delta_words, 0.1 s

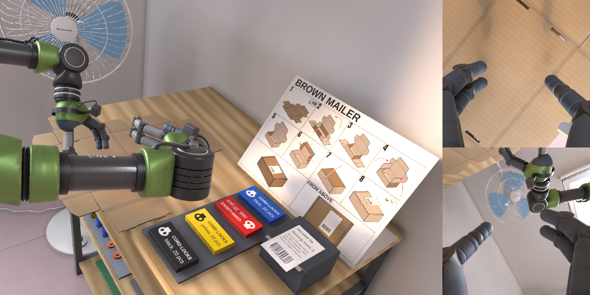R -76 436 690, -62 17 77, -77 -31 -56, 59, tips 0 -39 145, 12 38 146, -12 38 146. L -244 613 807, 42 91 -9, -32 5 -95, 73, tips 0 46 146, 12 -44 147, -12 -44 146. Base. Camera 1433, 9 56 83, 99 -15 0

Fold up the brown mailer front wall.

R right 0 open 1t500500500i500500500m500500500 L down 4t500500500i500500500m500500500
